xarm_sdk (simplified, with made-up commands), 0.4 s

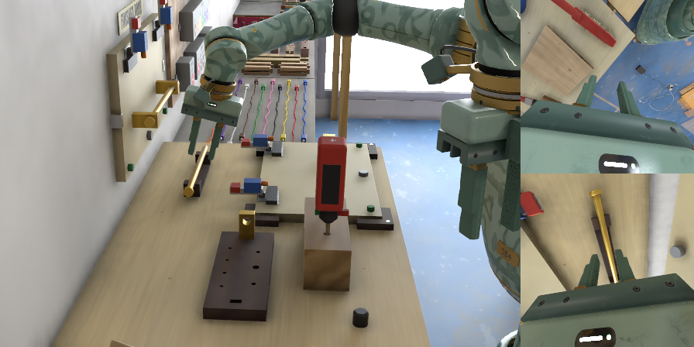R 560 -458 75, 22 -8 -97, 91 -33 24, 30. L 440 341 279, 0 0 -100, -100 -9 0, 38. Base. Camera 837 896 593, -26 -89 -38, -96 28 0
right.set_servo_cartesian([560.1, -458.2, 75.0, 166.1, 0.2, 70.4])
right.set_gripper_position(230)
left.set_servo_cartesian([439.9, 340.9, 278.6, 179.7, -0.1, -84.9])
left.set_gripper_position(296)
base.move(0.0, 0.0, 0.0)

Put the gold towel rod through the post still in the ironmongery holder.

right.set_servo_cartesian([568.8, -462.5, 44.0, 166.2, -0.3, 69.6])
left.set_servo_cartesian([440.0, 340.7, 278.6, 179.7, 0.0, -84.9])
base.move(0.0, 0.1, 0.0)
